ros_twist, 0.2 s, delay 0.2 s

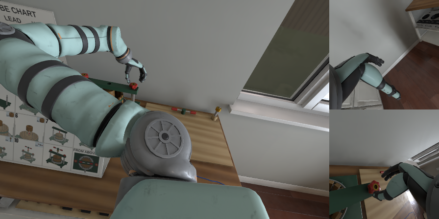R 222 -658 1030, -1 -1 -100, -78 -62 1, 44, tips 13 11 104, 18 67 106, 3 67 105. L 396 397 1072, 0 0 -100, -100 0 0, 81, tips 13 10 103, 18 -89 104, 3 -89 105. Base. Head -85 38. Camera 88 -86 1344, -3 -79 -62, -98 -9 17

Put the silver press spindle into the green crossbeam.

right_twist: {linear: {x: -0.223, y: -0.050, z: -0.021}, angular: {x: 0.01, y: -0.01, z: 0.27}}
right_gripper: {position: 0.043}
right_thumb: {thumb_x: 0.000, thumb_y: 0.000, thumb_z: 0.000}
right_index: {index_x: 0.000, index_y: 0.000, index_z: 0.000}
right_middle: {middle_x: 0.000, middle_y: 0.000, middle_z: 0.000}
left_twist: {linear: {x: -0.002, y: -0.003, z: 0.002}, angular: {x: 0.00, y: 0.00, z: 0.00}}
left_gripper: {position: 0.081}
left_thumb: {thumb_x: 0.000, thumb_y: 0.000, thumb_z: 0.000}
left_index: {index_x: 0.000, index_y: 0.000, index_z: 0.000}
left_middle: {middle_x: 0.000, middle_y: 0.000, middle_z: 0.000}
cmd_vel: {linear: {x: 0.000, y: 0.000}, angular: {z: 0.00}}
head: {pan: 0.00, tilt: 0.00}
